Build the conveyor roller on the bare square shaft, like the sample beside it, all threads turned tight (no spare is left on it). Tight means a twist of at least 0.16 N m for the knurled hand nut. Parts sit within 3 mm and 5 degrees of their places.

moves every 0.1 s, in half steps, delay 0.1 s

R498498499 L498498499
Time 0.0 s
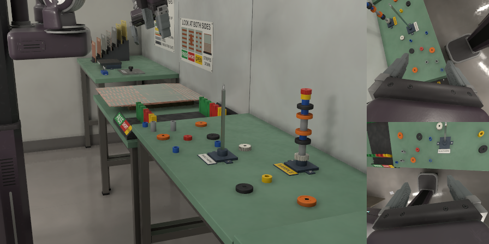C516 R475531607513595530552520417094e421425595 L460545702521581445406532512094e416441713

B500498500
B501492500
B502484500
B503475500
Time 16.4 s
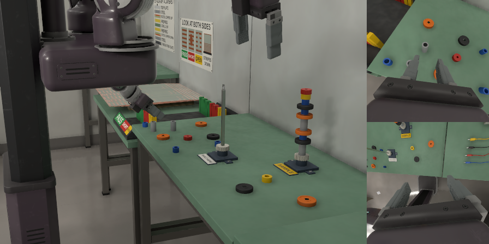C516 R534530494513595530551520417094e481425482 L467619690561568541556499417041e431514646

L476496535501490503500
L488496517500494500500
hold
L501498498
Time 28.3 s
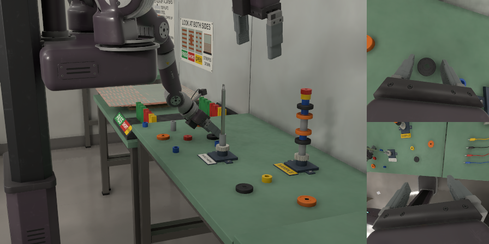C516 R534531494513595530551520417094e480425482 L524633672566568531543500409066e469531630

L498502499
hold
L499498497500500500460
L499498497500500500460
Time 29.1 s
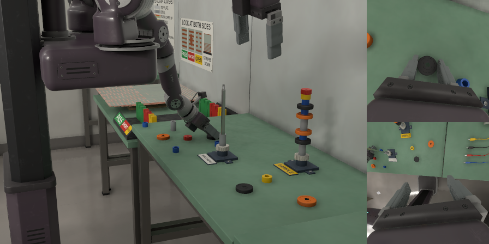C516 R534531493513595530551520417094e481425482 L524635672566568532543500410048e469533629

hold
hold
hold
hold
L498480499
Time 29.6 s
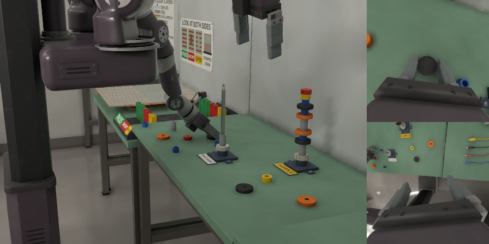C516 R534531493513595530551520417094e481425482 L524635672566568532543500410048e469533629

L497460497
L493436486500506500500
L486418472498512499500
L475414452498518499500
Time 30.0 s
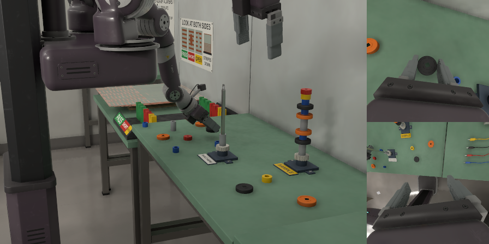C516 R534531494512595530551520416094e481425482 L522623670567568530540500408048e469518631

L467422436500526500500
L465424430500530500500
L466424427498530499500
L475424426498530499500
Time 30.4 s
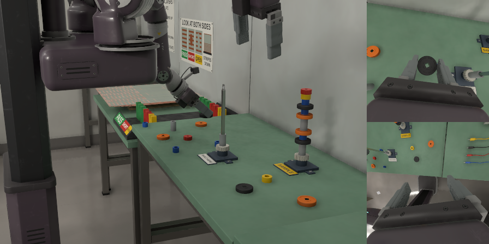C516 R534531493512595530551520416094e481425482 L515606655571568516522501402048e465499632

L483420423498532499500
L492418422498532499500
L501416422500532500500
L509418423500534500500
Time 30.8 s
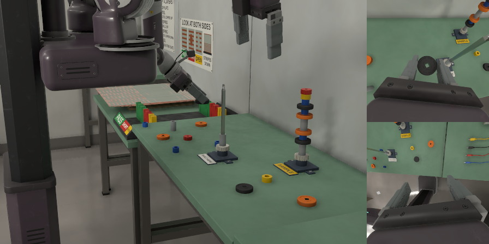C516 R534531494512595530551520416094e481425482 L513588639573569500500501400048e463480628

L515420426498534499500
L518422429498532499500
L518428434498528499500
L516444448498522499500
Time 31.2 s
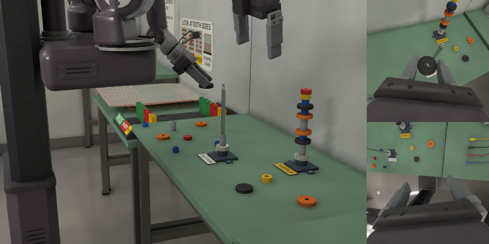C516 R534531493512595530551520416094e481425482 L516572625571569484478500403048e465465620

L511464465498516499500
L505480483
hold
hold
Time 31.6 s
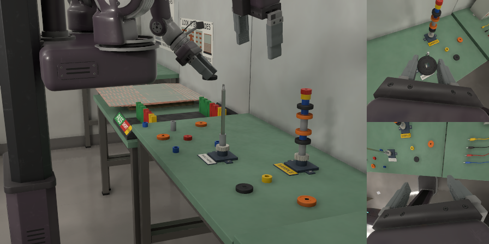C516 R534531493513595530551520417094e481425482 L518567620570568479471500404048e466461618

hold
L514498493501498498500
L532500488
L543502486500496500500
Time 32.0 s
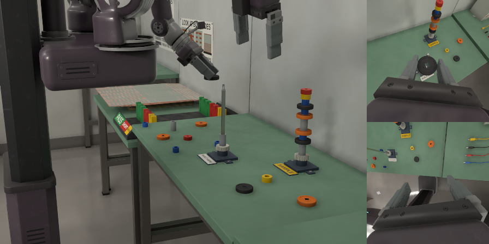C516 R534530493513595530551520416094e481425482 L521568619570568479472500404048e468462616

L544502484500494500500
L532508488
L516516494
L507520499
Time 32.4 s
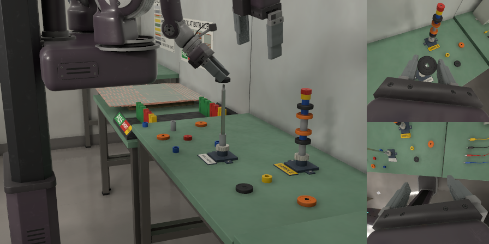C516 R534531493512595530551520417094e481425482 L529570617571568481474500403048e473464614

L500522500
L498526499
L498532499
L498536499
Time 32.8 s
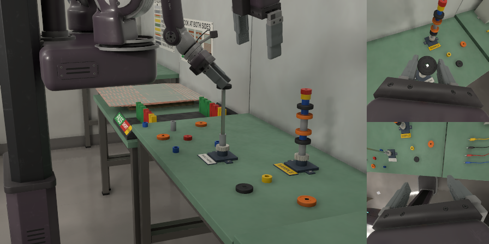C516 R534531493513595530551520417094e481425482 L529577617571568481474500403048e475470616

L500538500
L500552500
L500566500e518562514
L500574500e520570520
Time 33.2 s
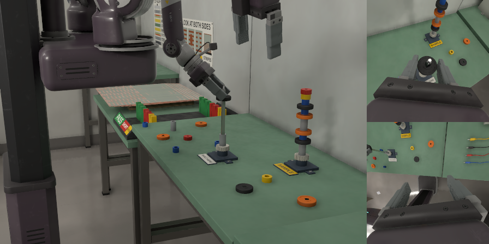C516 R534531493513595530551520417094e480425482 L529588617571568481474500403048e478481618

Re501500498 L500576500500498500500
L502576501
L502574501
L502564501
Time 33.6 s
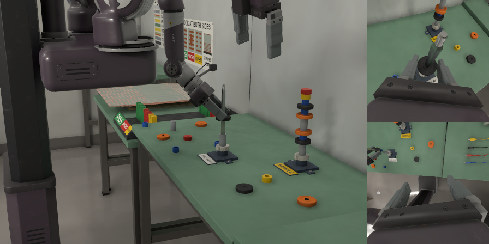C516 R534530493513595530551520417094e480425482 L529605617571568481475500403048e480497621

L501550503
L501534503
L502518501
L502508501
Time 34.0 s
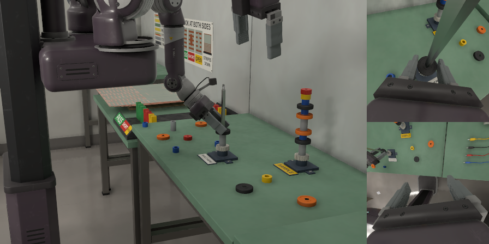C516 R534531493513595530551520417094e480425482 L529614617571568481475500403048e480506621

L502502501502500501520
L502500501
L498498499500500500500
hold
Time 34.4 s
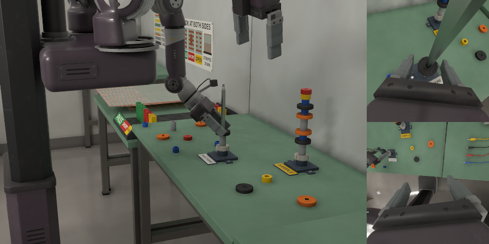C516 R534531493512595530551520416094e480425482 L529614617571568481475500403068e481506621

hold
hold
hold
hold
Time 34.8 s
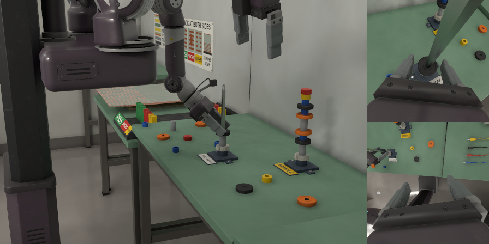C516 R534531493513595530551520417094e480425482 L529614617571568481475500403068e480506621

L483492504
L464486508
L442478514
L433476523500496500488
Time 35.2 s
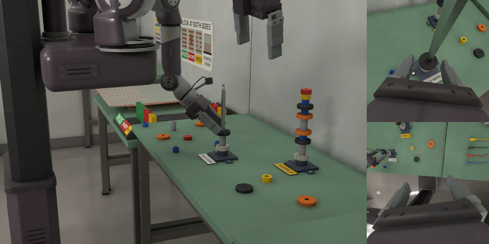C516 R534531493512595530551520417094e480425482 L522611619571568482475500403068e476503625

L454486546500486500500
L488500567500474500488
L518514575500468500500
L535524574500466500496
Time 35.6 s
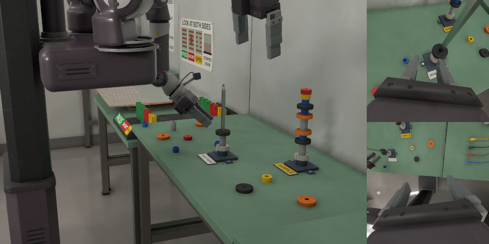C516 R534530493513595530551520417094e480425482 L518611632573568493491500400045e470503629

L540536569500466500500
L536540563500468500500
L525536548502474501500
L515526531502484501500
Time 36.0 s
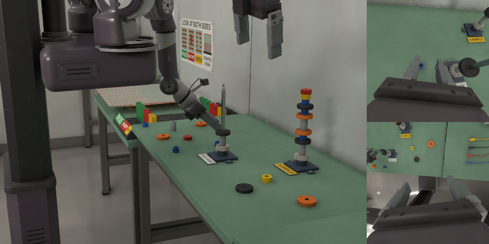C516 R534531494513595530551520417094e480425482 L526620645573568509513499401041e474512628

L505514513502492501500
L501502503
L500498500500498500500
hold
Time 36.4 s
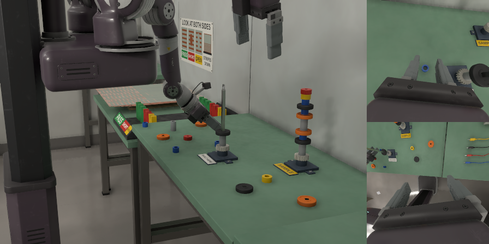C516 R534531493513595530551520417094e480425482 L527622647572568512517500401041e474515627

L499498497
L499500497
L500514500
L499532502
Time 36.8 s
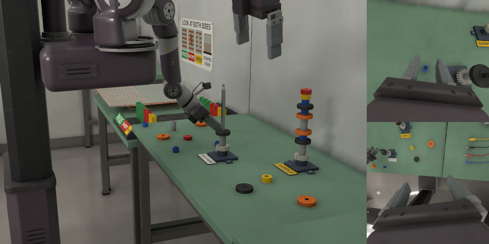C516 R534531493513595530551520417094e480425482 L527622647572568512517500401041e474515627

L499546502
L500552500
L498542499
L496526498
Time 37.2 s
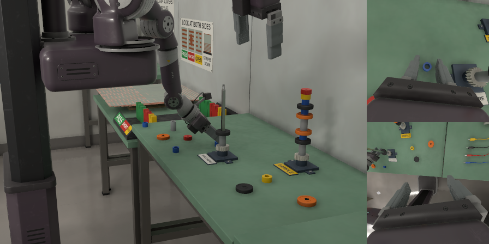C516 R534531494513595530551520417094e480425482 L527633648572568512517499401041e473525626

L496510498
hold
hold
L500498500500500500460
